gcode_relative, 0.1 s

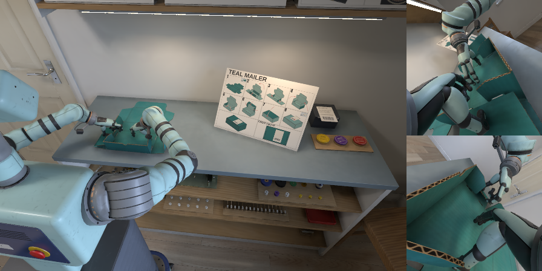R 546 -37 13, 18 -1 -98, 17 99 2, 81, tips 14 -8 102, 18 84 105, 3 90 105. L 530 92 32, 6 -18 -98, -36 91 -19, 30, tips 13 -10 91, 13 -69 92, 5 -36 63. Base. Camera -208 -455 820, 70 10 -71, 13 -99 -1

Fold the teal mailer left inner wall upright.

T1 G91 G1 X0.0 Y0.0 Z0.0 A0.0 B0.0 C0.0 S68.1
T2 G91 G1 X-0.1 Y6.5 Z8.8 A0.2 B0.1 C-0.8 S30.0
